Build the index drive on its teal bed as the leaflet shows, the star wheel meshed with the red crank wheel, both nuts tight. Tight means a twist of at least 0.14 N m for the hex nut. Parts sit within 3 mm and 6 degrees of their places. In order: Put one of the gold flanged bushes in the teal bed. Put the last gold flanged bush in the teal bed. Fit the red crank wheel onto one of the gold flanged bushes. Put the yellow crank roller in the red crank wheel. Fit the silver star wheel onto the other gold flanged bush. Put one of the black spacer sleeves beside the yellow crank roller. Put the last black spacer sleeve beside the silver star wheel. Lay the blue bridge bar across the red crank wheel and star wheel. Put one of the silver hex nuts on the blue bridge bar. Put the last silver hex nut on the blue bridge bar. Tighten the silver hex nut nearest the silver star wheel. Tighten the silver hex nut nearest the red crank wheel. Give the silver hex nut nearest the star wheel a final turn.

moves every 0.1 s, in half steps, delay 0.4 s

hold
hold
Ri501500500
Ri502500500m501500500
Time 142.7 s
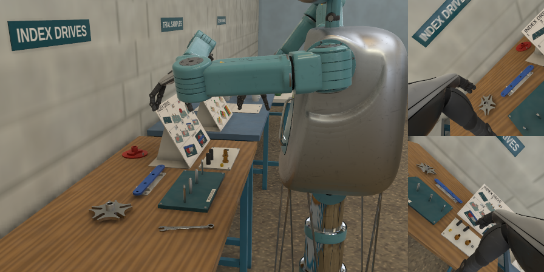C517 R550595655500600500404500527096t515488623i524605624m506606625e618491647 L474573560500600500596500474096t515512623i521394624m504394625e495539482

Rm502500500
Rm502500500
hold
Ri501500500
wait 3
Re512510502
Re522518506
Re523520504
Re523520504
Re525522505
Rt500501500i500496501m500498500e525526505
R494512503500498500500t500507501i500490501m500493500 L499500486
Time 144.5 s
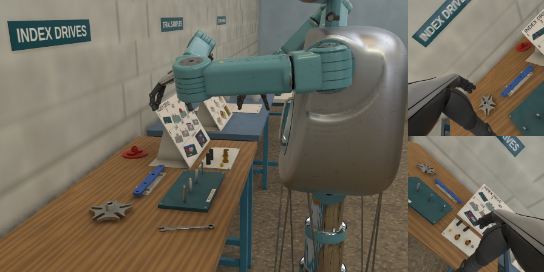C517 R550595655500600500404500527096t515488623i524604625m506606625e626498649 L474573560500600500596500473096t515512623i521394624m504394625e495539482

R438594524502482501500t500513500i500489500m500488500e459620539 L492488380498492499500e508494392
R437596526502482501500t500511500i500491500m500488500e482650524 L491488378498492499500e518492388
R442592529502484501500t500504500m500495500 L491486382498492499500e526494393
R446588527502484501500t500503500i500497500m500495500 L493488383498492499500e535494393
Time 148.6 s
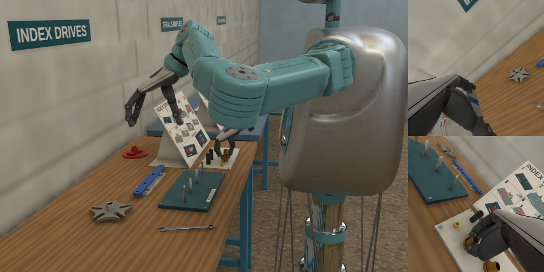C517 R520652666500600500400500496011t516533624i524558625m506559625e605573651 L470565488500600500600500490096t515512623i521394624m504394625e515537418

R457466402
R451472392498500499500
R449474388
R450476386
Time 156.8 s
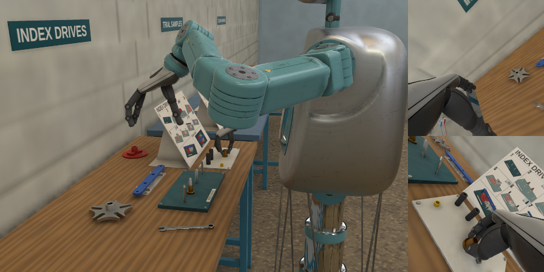C517 R520653685500600500400500496012t516531625i524558626m507559626e595576649 L470565488500600500600500490096t515512623i521394624m504394625e515537418

Ri499494498m499494497
Rm500494498
hold
hold
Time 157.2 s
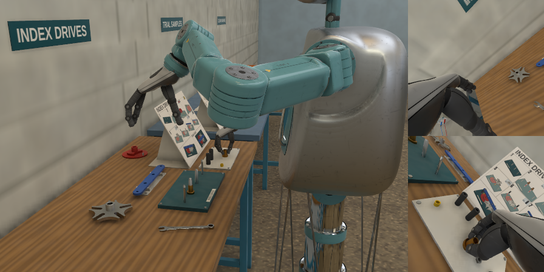C517 R521653685501600500400501496010t515532625i524557626m507559625e595576649 L470565488500600500600500490096t515512623i521394624m504394625e515537418

R500490500
R500478500
R499464497
R495456488
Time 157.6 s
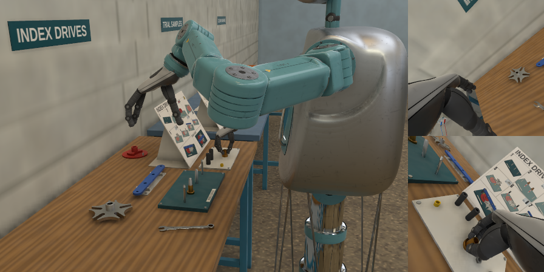C517 R521653685500600500400500496010t515533624i524556625m506559626e595576649 L470565488500600500600500490096t515512623i521394624m504394625e515537418

R483456461e526466519
R472460431
R463466408
R459470394
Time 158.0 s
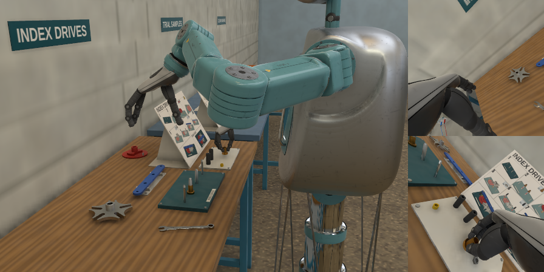C517 R520649685500600501400500496010t515533624i524556625m506559626e598573651 L470565488500600500600500490096t515512623i521394624m504394625e515537418

R456474388497500501500
R455476389
R455476389
R455476389
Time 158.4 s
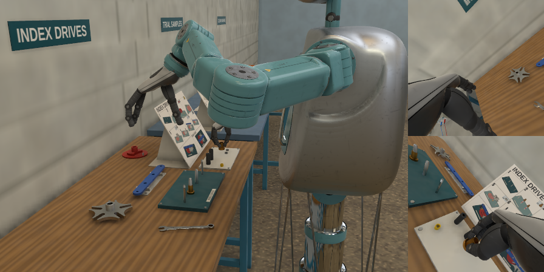C517 R515640672501600501400501496010t515533624i524556625m506559626e603567654 L470565488500600500600500490096t515512623i521394624m504394625e515537418

R455478389
R455478389
R455480389
R456484392
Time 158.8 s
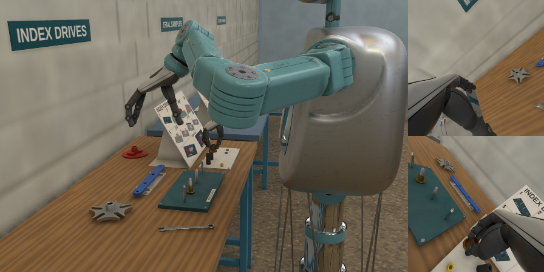C517 R506635647500600500400500496010t515533624i524556625m506559626e600570652 L470565488500600500600500490096t515512623i521394624m504394625e515537418

R461496399
R466508414
R478520446
R491524476
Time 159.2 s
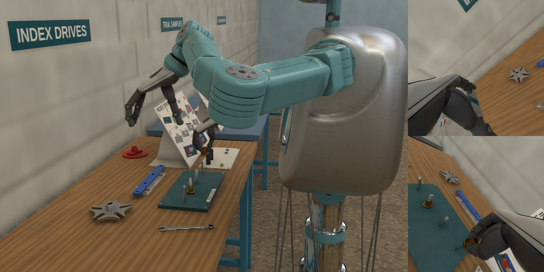C517 R497630623500600500400500496010t515533624i524556625m506559626e590579645 L470565488500600500600500490096t515512623i521394624m504394625e515537418

R498516492
hold
hold
hold
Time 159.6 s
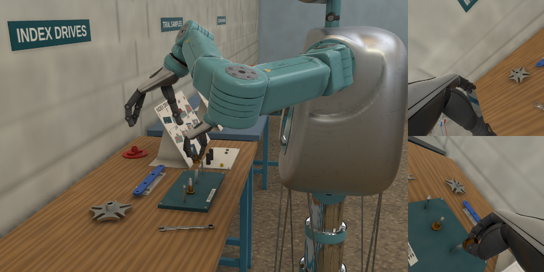C517 R490632605501600500400501496010t515533624i524556625m506559626e580586636 L470565488500600500600500490096t515512623i521394624m504394625e515537418

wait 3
R503506499501500503500
R505514498504500505500
R505518498504500505500
R503520499
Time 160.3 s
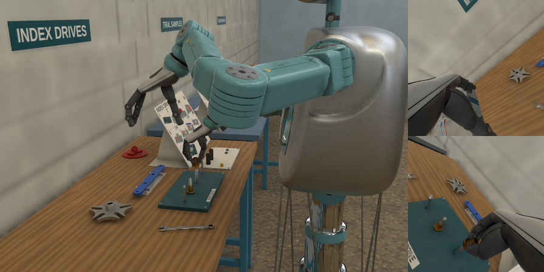C517 R489634604500600500400500496010t515533624i524556625m506559626e580587635 L470565488500600500600500490096t515512623i521394624m504394625e515537418

R502522501502500501500
R501526498
R501536498
R500546500
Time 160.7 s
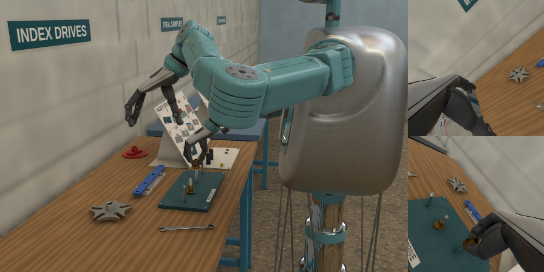C517 R490636604498600502400498496010t515533624i524556625m506559626e582588634 L470565488500600500600500490096t515512623i521394624m504394625e515537418

R500546500t502511497m500493497
R500540500
R500530500
R502518501
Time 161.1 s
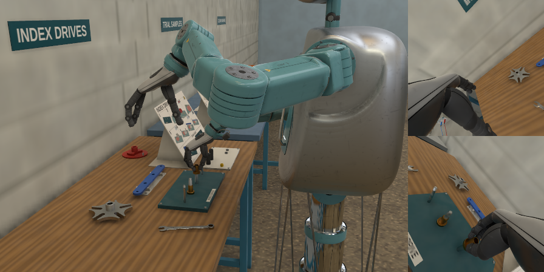C517 R490642604497600502400497496010t515533624i524556625m506559626e583590633 L470565488500600500600500490096t515512623i521394624m504394625e515537418

R502508501
hold
hold
R500500500t500508498i499496499m500495498 L503500483500498500500
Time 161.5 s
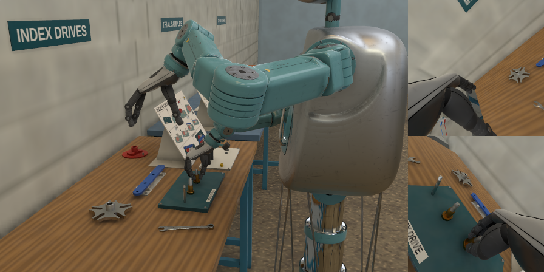C517 R490651604497600502400497496010t516533624i524556625m507558626e583592630 L470565488500600500600500490096t515512623i521394624m504394625e515537418

R500498500t500503499i500499499m500498499 L507498460500496500500
Rt500499500i500501500m500501500 L511496428500494500500
R500494500t500499500i500501500m500501500 L515494400500492500500
R500480500t500498500i500502500m500502500 L518494384500490500500
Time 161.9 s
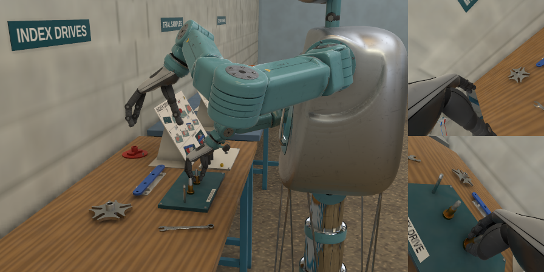C517 R490652604497600502400497496009t516533624i524556625m507558626e583593630 L470565488500600500600500490096t515512623i521394624m504394625e515537418

R501462503t500498500i500502500m500502500 L518492375500488500500
R501434510t500494500i500507500m500506500 L519492373500488500500
R502406517t500490500i499513500m500511500 L518492375500490500500e617472463
R505390528498500499500t500493500i499511500 L518494375500490500500e607480478
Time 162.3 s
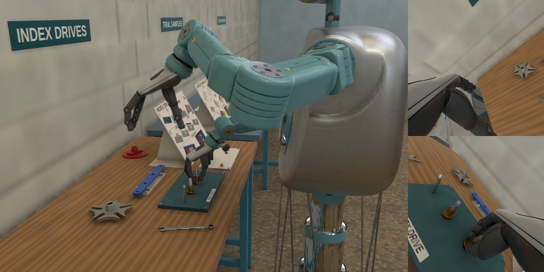C517 R490651604497600502400498496013t516531625i525558626m507560626e583592630 L472564473500600500600500495096t515512623i521394624m504394625e527535407

R506386533t499497500 L517494374500488500500e597486486
R506384538 L517492374500488500500e586488494
R507384541499498497500e490444545 L518492375500490500500e572490499
R506384542e491440541 L517494381500490500500e559494501
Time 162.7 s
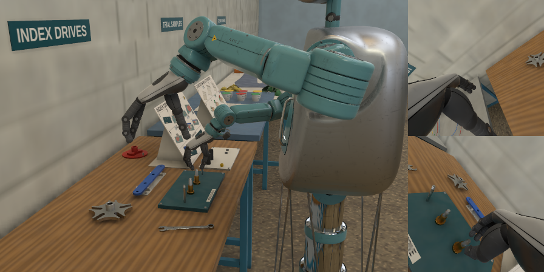C517 R490638606497600503400497496025t516526625i525565626m507566626e583589635 L477563446500600500600500503096t515512623i521394624m504394625e553528397

R506384542499500497500 L516494392500490500500e545498502
R506384542 L512496417498492499500
R506386542 L507498447498494499500
R506384542498500499500 L502498476
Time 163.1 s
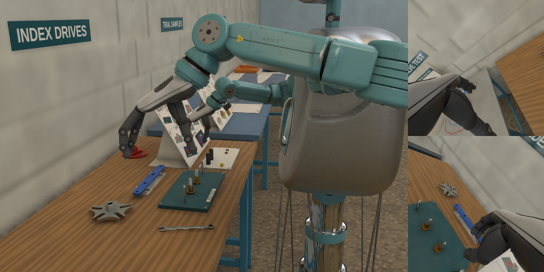C517 R492613614497600502400498496034t515522625i524571626m507572626e582578644 L481561419500600500599500511096t515512623i521394624m504394625e572526395

R506386542 L501500494
R506392538499500497500
R505402535499500497500
R503426527
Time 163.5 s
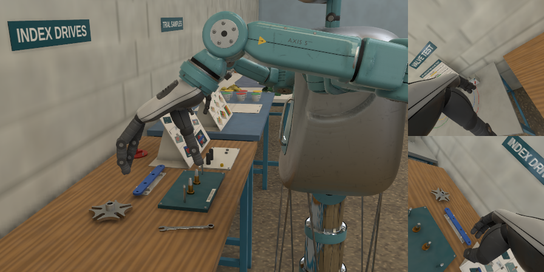C517 R493588623498600502400498496034t515523625i524572626m507572626e580567651 L484560401500600501599500516096t515512623i521394624m504394625e579525396

R502454517
R502478508
hold
hold
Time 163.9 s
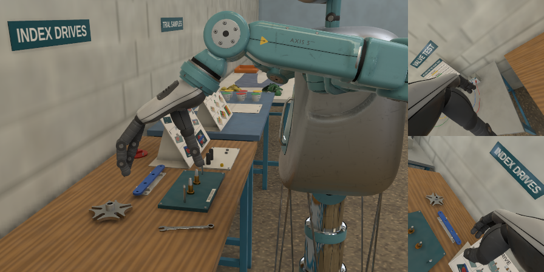C517 R495564632499600500400499496034t515523625i524572626m507572626e575556654 L484560400500600500599500517096t515512623i521394624m504394625e579525396

hold
R500504500 L500502500
R500510500e500508500 L500508500e502500501
R500518500e497518501 L500518500e502502504
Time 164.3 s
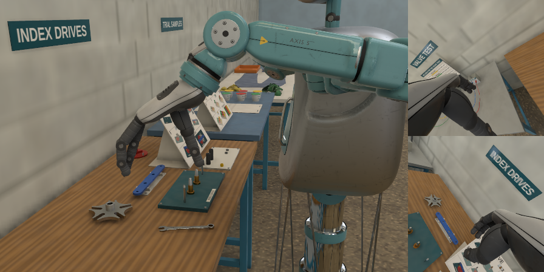C517 R495558634500600500400500496034t515523625i524572626m507572626e574553654 L484560400500600500599500517096t515512623i521394624m504394625e579525396

R497526501e496528500 L499526502e502510504
R497534501e496536500 L499534502e502518504
R500542500e499540502 L498542499e504520505
R500552500e501546503 L501550498e503524506
R500552500e501548503 L500550500e502528505
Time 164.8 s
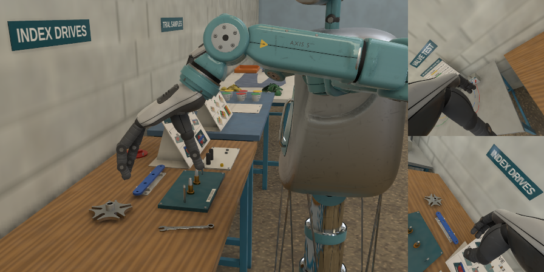C517 R495560634500600500400500496034t515523625i524572626m507572626e574555654 L484563400500600500599500517096t515512623i521394624m504394625e579525396

R500548500498500499500e499546502 L499546502e502530505
R500538500e496540502 L500538500e500530504
R500538500e496538502 L500538500e500530504
R500538500e496538502 L500538500e500530504
